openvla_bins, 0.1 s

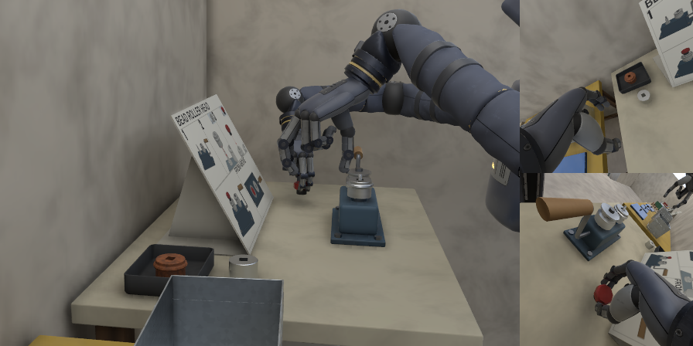R 105 26 1510, -2 97 23, 16 23 -96, 34, tips 15 22 124, 24 71 125, 6 72 125, -10 40 61, -21 40 55. L 89 -13 924, -2 98 22, 99 -1 13, 64, tips 15 -7 124, 23 -86 126, 6 -87 126, -10 -41 66, -21 -39 60. Camera 1215, 2 -97 -22

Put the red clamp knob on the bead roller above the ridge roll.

128 112 124 128 110 124 51 128 128 128 128 128 128 128 128 128 128 128 127 128 128 128 128 128 128 128 128 128 170 128 128 128 128 128 128 128 128 128 128 128 128 128 128 128
